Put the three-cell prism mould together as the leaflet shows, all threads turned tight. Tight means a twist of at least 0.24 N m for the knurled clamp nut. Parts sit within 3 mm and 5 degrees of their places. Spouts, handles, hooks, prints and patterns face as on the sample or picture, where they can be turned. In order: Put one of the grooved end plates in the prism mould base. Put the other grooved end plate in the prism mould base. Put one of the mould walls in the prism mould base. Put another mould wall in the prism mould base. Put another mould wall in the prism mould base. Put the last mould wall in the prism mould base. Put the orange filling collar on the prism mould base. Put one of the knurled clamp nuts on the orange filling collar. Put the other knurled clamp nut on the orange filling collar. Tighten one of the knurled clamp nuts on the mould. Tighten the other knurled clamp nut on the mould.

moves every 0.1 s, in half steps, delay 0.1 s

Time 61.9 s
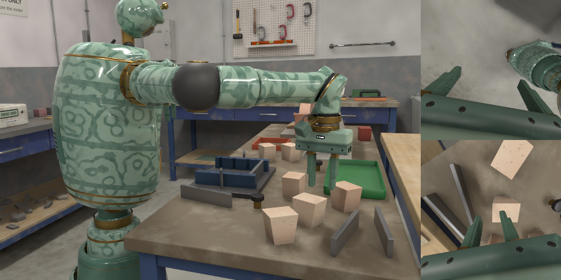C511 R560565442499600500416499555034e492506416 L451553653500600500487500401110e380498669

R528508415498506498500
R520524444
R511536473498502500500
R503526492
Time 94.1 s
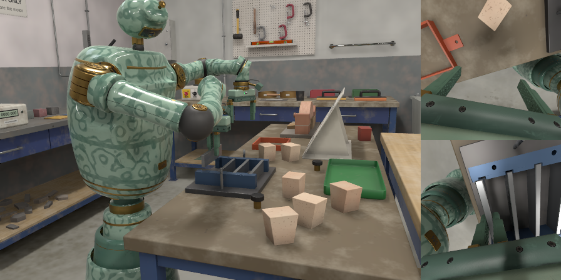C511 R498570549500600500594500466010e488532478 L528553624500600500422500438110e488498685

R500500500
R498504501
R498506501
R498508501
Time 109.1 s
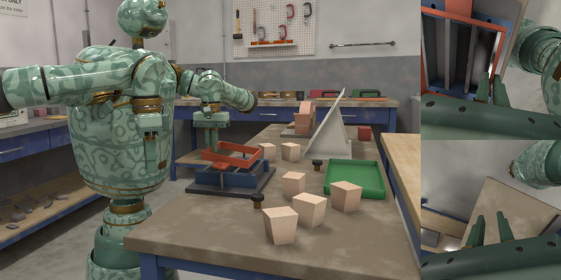C511 R464553447500600500471500596024e394506424 L497567545499600501406499535008e531532604

hold
hold
L503490500498502494500
L506488501
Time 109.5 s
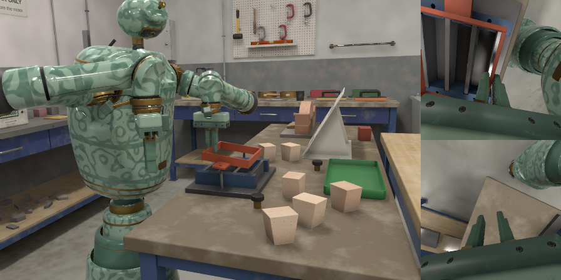C511 R464553446500600500471500596024e394507424 L497567544499600501406499534008e531532604

L506488501495500491500
L504494502
L501498502495500491500
L500502500
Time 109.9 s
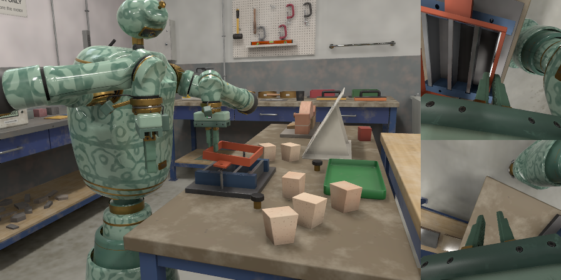C511 R464553446500600500471500596024e394507424 L498567545501600499406501535008e531532605

L500504500
L500504500
L500504500
L500504500
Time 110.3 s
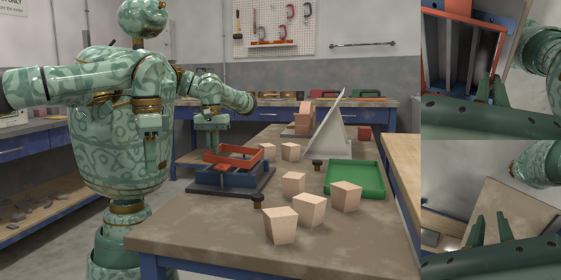C511 R464553446500600500471500596024e394507424 L498569545502600499406502535008e530534606

L500504500498500494500
L500502500
L500502500
L500504500
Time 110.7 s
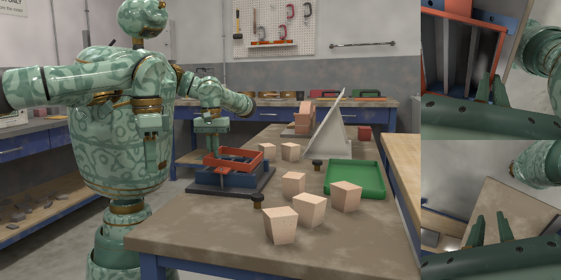C511 R464553446500600500471500596024e394507424 L498571545502600499406502535008e530536606

L500504500
L500502500
L500500500
hold
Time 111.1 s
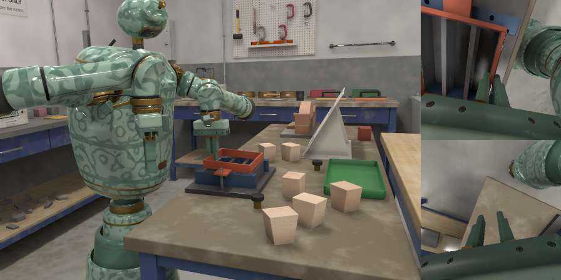C511 R464553446500600500471500596024e394507424 L498573545503600499406503535007e529538606

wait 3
L502496499
L502498499
L498492501
L500490500
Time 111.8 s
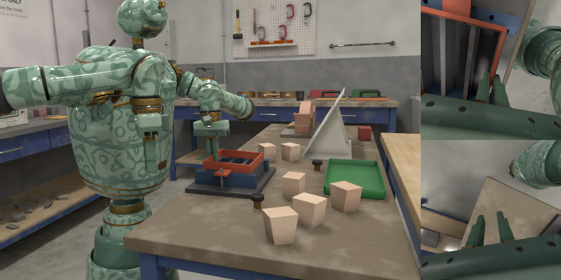C511 R464553447500600500471500596024e394507424 L498574545503600499406503535007e529539606

hold
hold
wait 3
L502496499
L503498498
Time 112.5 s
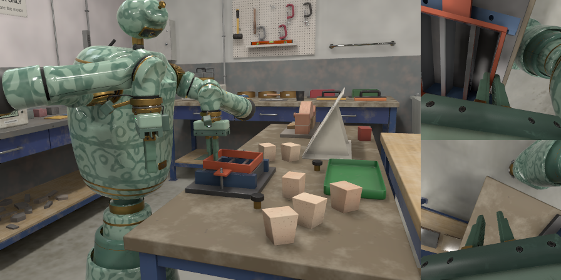C511 R464553446500600500471500596024e394507424 L498574545502600499406502535007e529538606

L503500498
L504502499
L504504499
L504504499
